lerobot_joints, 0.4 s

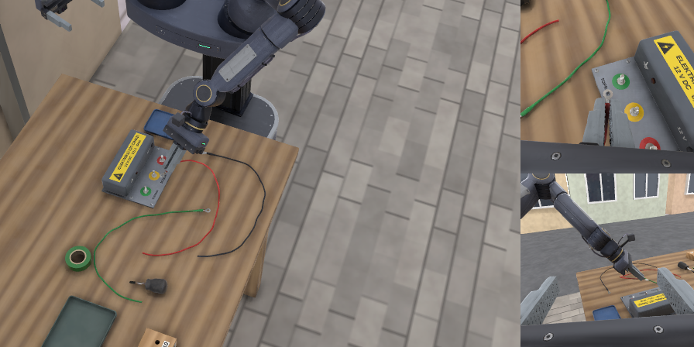R joints 28 21 -2 113 64 84 38, 414 -177 299, 23 97 -7, 97 -23 1, 110. L joints 23 51 27 101 54 -18 80, 619 161 76, 65 -22 -73, -35 -94 -3, 5. Torso joints 530. Camera 1550 689 1571, -55 -16 -82, -38 92 7
{"right_j1.pos": 28.0, "right_j2.pos": 20.9, "right_j3.pos": -1.5, "right_j4.pos": 113.3, "right_j5.pos": 63.6, "right_j6.pos": 84.0, "right_j7.pos": 38.2, "right_grip.pos": 100, "left_j1.pos": 23.2, "left_j2.pos": 51.1, "left_j3.pos": 27.5, "left_j4.pos": 100.9, "left_j5.pos": 54.4, "left_j6.pos": -18.5, "left_j7.pos": 79.8, "left_grip.pos": 5, "t1.pos": 530.0}

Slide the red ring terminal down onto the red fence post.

{"right_j1.pos": 28.0, "right_j2.pos": 20.9, "right_j3.pos": -1.5, "right_j4.pos": 113.3, "right_j5.pos": 63.6, "right_j6.pos": 84.0, "right_j7.pos": 38.2, "right_grip.pos": 100, "left_j1.pos": 5.7, "left_j2.pos": 46.3, "left_j3.pos": -1.2, "left_j4.pos": 97.7, "left_j5.pos": 63.7, "left_j6.pos": 11.6, "left_j7.pos": 69.0, "left_grip.pos": 0, "t1.pos": 529.9}
